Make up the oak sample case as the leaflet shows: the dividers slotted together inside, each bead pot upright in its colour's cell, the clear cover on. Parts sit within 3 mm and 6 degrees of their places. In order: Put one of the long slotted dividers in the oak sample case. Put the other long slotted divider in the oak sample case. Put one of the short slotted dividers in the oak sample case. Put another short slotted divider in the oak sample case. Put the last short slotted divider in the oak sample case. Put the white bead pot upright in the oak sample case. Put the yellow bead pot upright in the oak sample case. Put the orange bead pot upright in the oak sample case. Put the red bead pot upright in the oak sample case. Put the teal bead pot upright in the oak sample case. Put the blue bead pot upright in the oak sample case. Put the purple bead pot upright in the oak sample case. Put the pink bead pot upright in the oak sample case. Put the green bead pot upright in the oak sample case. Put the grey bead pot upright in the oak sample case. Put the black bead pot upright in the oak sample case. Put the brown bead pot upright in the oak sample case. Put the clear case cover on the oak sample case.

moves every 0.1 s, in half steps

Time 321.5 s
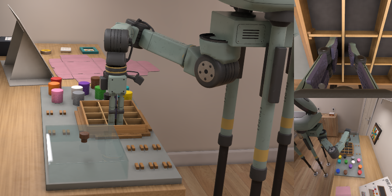C518 R484635604502600500478500597025e495584693

R500500500500500500535
hold
hold
hold
hold
hold
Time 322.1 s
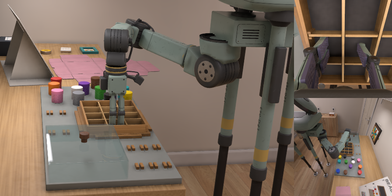C518 R484635604502600500478500597056e495584693

R500492500
R500462500
R498436504500502500500
R490430517500510500500
R478444538502522501500
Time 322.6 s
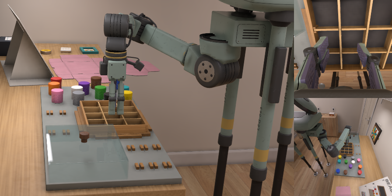C518 R483622607501600500483500598056e496579694

R460464568500536500500e554466545
R447484592500544500500e576462559
R441494605500548500500e575478556
R439498606502548501500e564496549
R439502606502548501500e552504539
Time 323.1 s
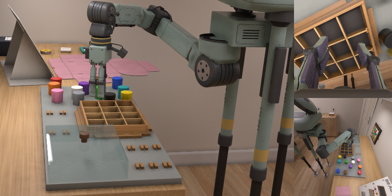C518 R469619632501600500523500597056e513573707

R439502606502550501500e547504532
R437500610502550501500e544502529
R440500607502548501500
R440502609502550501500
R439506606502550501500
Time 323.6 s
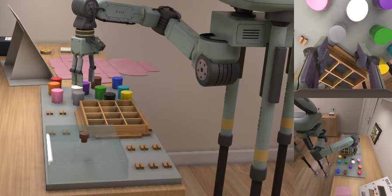C518 R452619661501600499564500577056e523574713

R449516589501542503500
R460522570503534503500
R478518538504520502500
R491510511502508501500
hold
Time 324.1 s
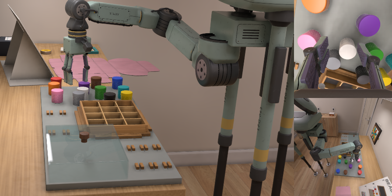C518 R445623673500600500579500561056e524576715

hold
hold
R502500496500504500500
R510500493500524500500
R518500490500548500500
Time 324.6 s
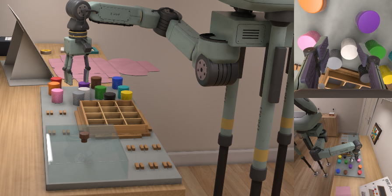C518 R446623672500600500586500551056e525575715

R522498490500560500500
R522500490500560500500
R522500490500560500500
R520500489500556500500
R515500491500538500500
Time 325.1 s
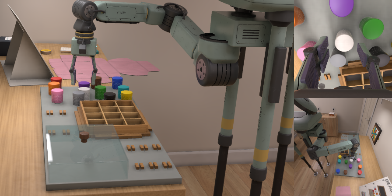C518 R452623670500600500600500501056e529571715

R506500496500518500500
hold
hold
R499514502
R499528502
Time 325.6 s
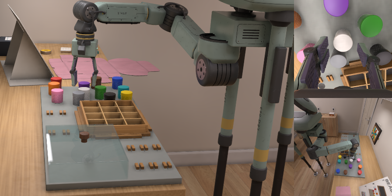C518 R452625669500600500600500496056e530570715

R499536502
R500534500
R501522498
hold
R500500500
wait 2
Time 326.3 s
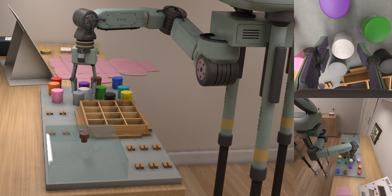C518 R452631669500600500600500497056e529573716

hold
R500500500498500499460
R500500500498500499460
R500500500500500500460
R500500500502500501460
R500500500500500500460
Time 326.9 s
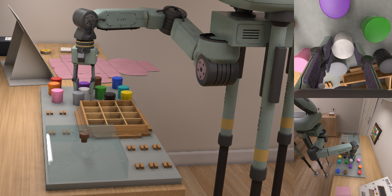C518 R452631669500600500600500497041e529573716

R500500500500500500490
R500500500500500500490
R500500500500500500490
R500484500
R500458500500496500500
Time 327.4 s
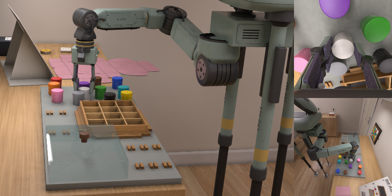C518 R452630669500600500600500497040e529573716

R502442501500480500500
R500444500500454500500
R501454498500434500500
R501458492500428500500
R506466483500430500500
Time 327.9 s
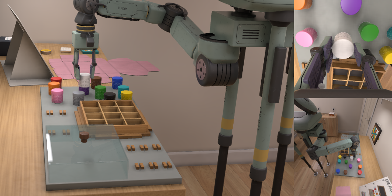C518 R453617669500600500594500533040e529571715

R507474470500428500500
R511484461500426500500
R512490459500428500500
R512494459500428500500e489490491
R513496457501428498500e492476488
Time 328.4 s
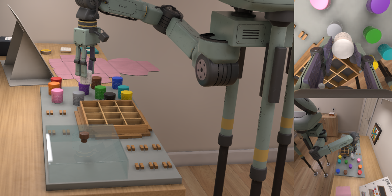C518 R455612661500600500555501584040e525572714

R513496457500428500500e487488490
R513498457498428499500e479510493
R513502457500426500500
R513502457500428500500
R514502456500428500500e481500489
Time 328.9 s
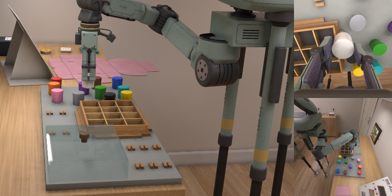C518 R458612649500600500490500600040e519573711

R512504459500430500500e488486488
R513508457500428500500e482496487
R512512459498428499500e474520490
R510524469498436499500e476528494
R506540483500454500500e484538501
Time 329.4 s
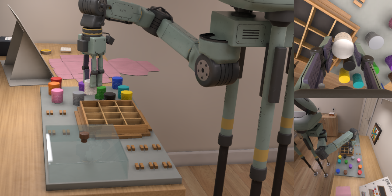C518 R462615638500600500429500570040e514575708

R504540491500472500500e487536500
R502524496
R500510500
hold
hold
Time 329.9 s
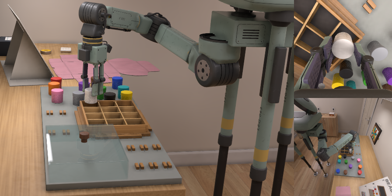C518 R462621637500600500420500561040e513580709

hold
R500512500
R499526502
R499532502
R500526500
R500518500
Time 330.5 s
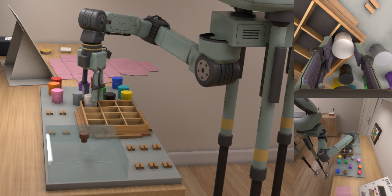C518 R462626637500600500421500561040e513583710

R500512500
R500506500
hold
R500500500
hold
R500500500499500502516
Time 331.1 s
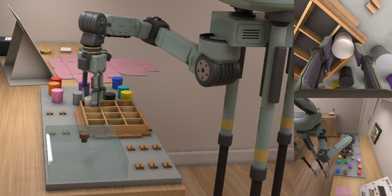C518 R462628637500600500421500561040e513584710

hold
hold
hold
R500496500
R505472504501502498500
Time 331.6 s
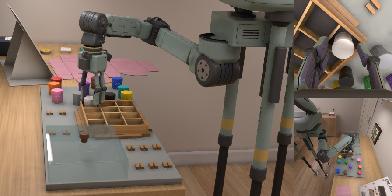C518 R462628637499600500421500561056e513584710

R517450516500506500500
R544454548500512500500
R574472580500518500500
R590490596500522500500
R595500600501524498500
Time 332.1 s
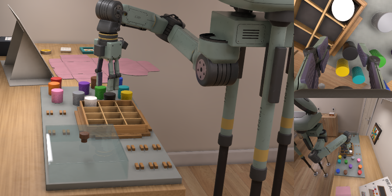C518 R476619652499600500429499570056e531582719

R585512589501522498500e629524541
R570522573501518498500
R543520546501510498500
R517512516501504498500
R501506503
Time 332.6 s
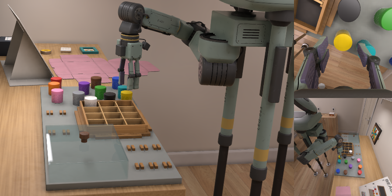C518 R491623667499600500438499579056e554588726

hold
hold
hold
R502510501
R502518501
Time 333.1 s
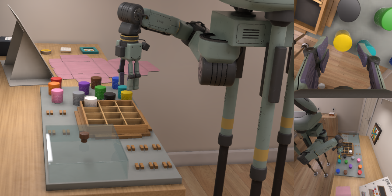C518 R491623667499600500438499579056e554589726

R500520500
R501518498
R500518500
R500518500
R500518500
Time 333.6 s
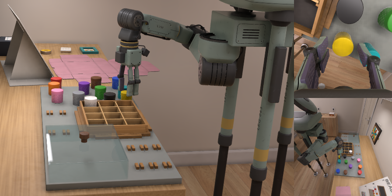C518 R491628667499600500438499579056e555592726

R500514500
R500508500
hold
hold
hold
R500500500501500498460
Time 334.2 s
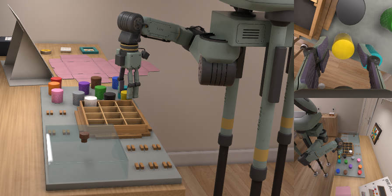C518 R491631667499600500438499579056e555593726

R500500500501500498460
R500500500500500500460
R500500500500500500460
R500500500500500500460
R500500500500500500490
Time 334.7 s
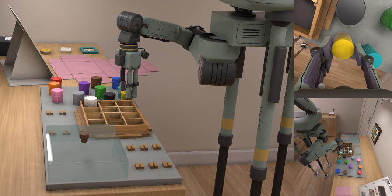C518 R491631667500600501438500579040e554593726

R500500500500500500490
R500500500500500500490
R500478500
R500440500500498500500
R495416491500496500500
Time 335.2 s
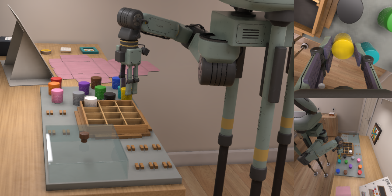C518 R491625667500600501438500578040e554590726

R484418473500492500500e460442486
R467440443500488500500e433440478
R449466409500484500500
R436486385500482500500
R430496378498482499500
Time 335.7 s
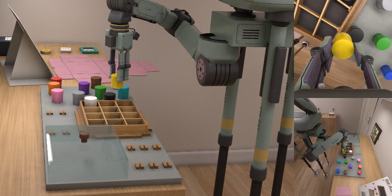C518 R482611653500600501431500572040e532576718

R431504381497484501500
R434510384499484502500e391480426
R446526405498486504500e416492438
R467546441498490504500e451512467
R485548476
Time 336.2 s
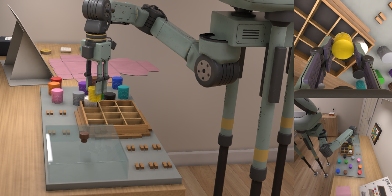C518 R466617623500600501421500561040e507572702

R494530493
hold
hold
hold
hold
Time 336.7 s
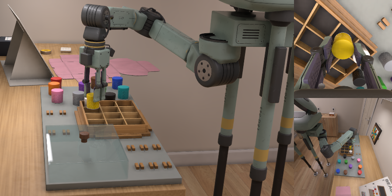C518 R465620622499600500420500561040e506574702

R499516502
R499528502501500498500
R499532502
R500526500
R500520500
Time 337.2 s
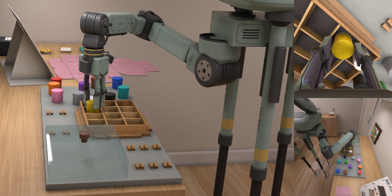C518 R465627623500600500420500561040e505577702

R500514500
hold
hold
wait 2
R500502500500500500516
hold
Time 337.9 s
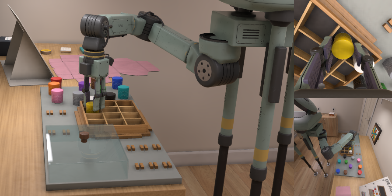C518 R465628623500600500421500561041e505578703

hold
hold
hold
hold
R499484502500502500500
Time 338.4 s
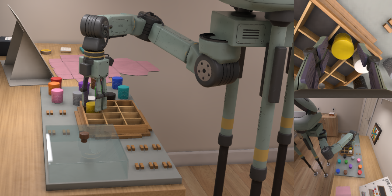C518 R465628623500600500421500561056e505578703

R499456502500504500500
R487444518500516500500
R465452548500534500500
R446472576500552500500
R434488593500562500500
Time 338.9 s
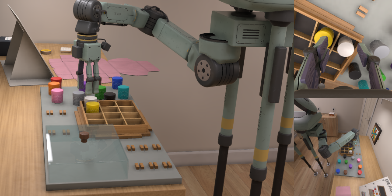C518 R457617634500600500441500581056e509573704

R428496601500566500500e529490518
R426500605500568500500e523490513
R428500601502566501500e513492506
R427500603502566501500e505496502
R424502604502568501500e497496497
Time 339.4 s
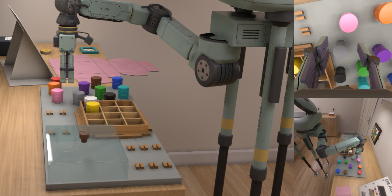C518 R438617662501600499499501600056e514572707

R427506603502568501500
R434516593502562501500
R446528576503554503500
R462532551503540503500
R481522522502520501500
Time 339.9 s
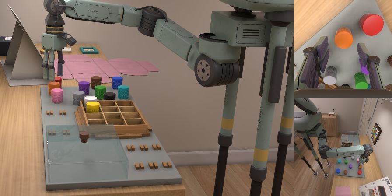C518 R424622681501600500545500589056e510574705

R494510504502506501500
hold
hold
hold
R500514500
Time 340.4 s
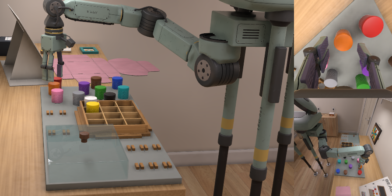C518 R423623681500600500545500589056e510574705

R500528500499500502500
R501538503
R501536503
R500522500
hold
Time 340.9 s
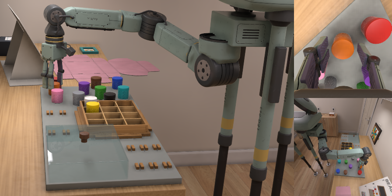C518 R423631681499600500545500589056e510578707

hold
R500500500
R500500500500500500460
R500500500500500500460
R500500500500500500460
R500500500500500500460
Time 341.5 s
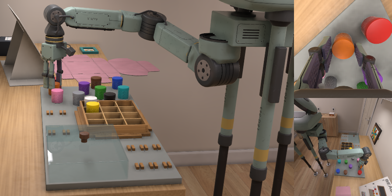C518 R423631681499600500545500589041e510578707

R500500500500500500460
R500500500500500500490
R500494500500500500490
R500464500500496500490
R501430498500490500500
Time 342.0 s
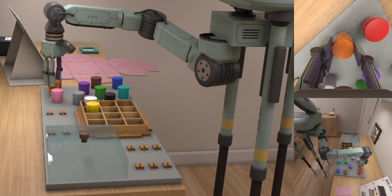C518 R423628681500600500545500590040e510577706

R508414488500480500500
R517424473500468500500
R536450440501456498500
R556472411501450498500
R567488392500446500500
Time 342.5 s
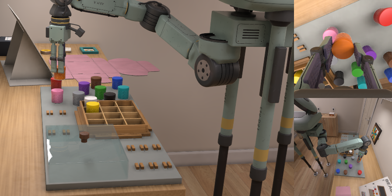C518 R432611667499600501509499600040e512569705

R569496391498446499500
R568502390499446497500
R567502392499448497500
R569500386499446497500e482498485
R568500390498448499500e477496478
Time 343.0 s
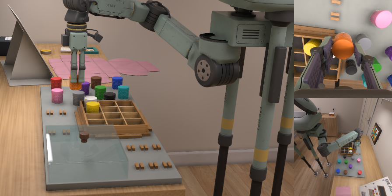C518 R449611641499600501466499594040e511568704

R568500390498446499500e469498473
R567502392499446497500e460502467
R564508393499448497500e456502460
R560518402498452499500e457506459
R542536431498464499500e465516471
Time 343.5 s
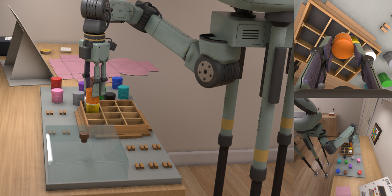C518 R467614611499600501424499565040e501568694

R519548467498480499500
R505538489
R501518498
R500504500500500500500
hold
R500500500
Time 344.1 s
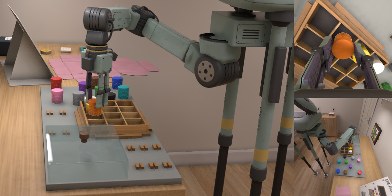C518 R468621609500600500420500560040e498572693

hold
hold
hold
R500514500
R500526500
R500530500
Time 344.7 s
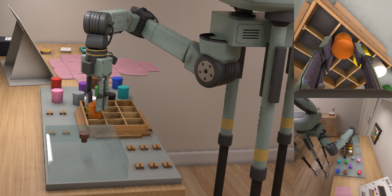C518 R469624609500600500420500561040e498573693

R500526500
R500520500
R500512500
R500504500
R500502500
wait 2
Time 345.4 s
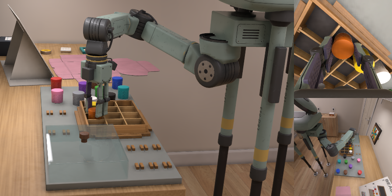C518 R469628609500600500420500561040e497576694

R500500500500500500516
hold
hold
hold
hold
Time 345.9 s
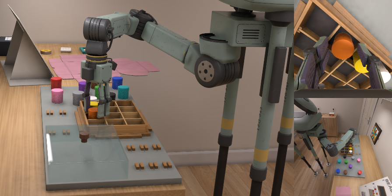C518 R469628609500600500420500561056e497576694

hold
R499484502500502500500
R498456505500506500500
R484444530500512500500
R466454566500522500500
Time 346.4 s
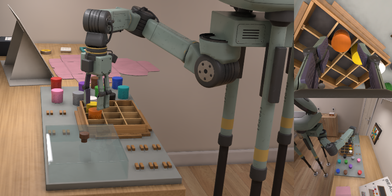C518 R467621611500600500423500564056e499572695

R450474596500530500500
R443488610500534500500e551500547
R442496614500534500500e549502542
R442500612502534501500e540504533
R442502612502534501500e532506526
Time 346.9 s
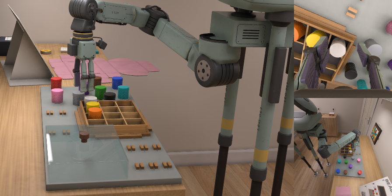C518 R453617639500600499445500584056e511573706

R442500614502534501500e528504521
R440500613502532501500e519506515
R439500615502534501500e513504510
R442502612502534501500e506502505
R441502616502534501500
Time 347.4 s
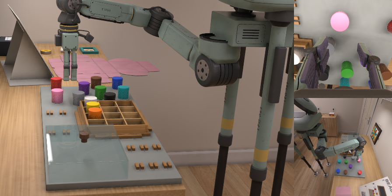C518 R437617669500600500473501596056e516574710

R440502613502534501500
R441506611502534501500
R447514597501530503500
R461528572501524503500
R475532546504516502500
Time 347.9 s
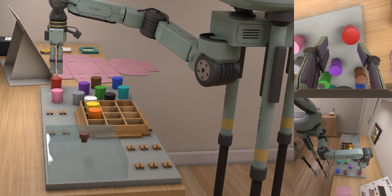C518 R425619694500600499499501600056e512577707

R487522518
R496508500
hold
hold
hold
